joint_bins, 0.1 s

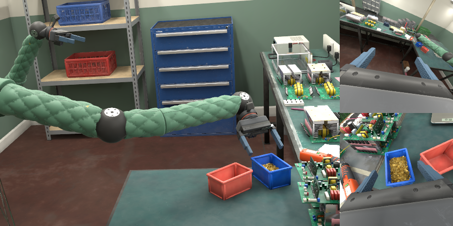R joints 63 55 -55 49 -165 96 96, 815 -961 105, -27 -78 -57, -95 32 0, 110. L joints 47 37 -24 132 -115 65 20, 684 80 417, 57 -78 -27, -79 -61 11, 110. Torso joints 594. Camera -328 -1942 761, 57 76 -32, 78 -62 -8

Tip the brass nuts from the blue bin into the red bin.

130 129 121 127 133 126 130 255 128 128 128 128 128 128 128 255 128
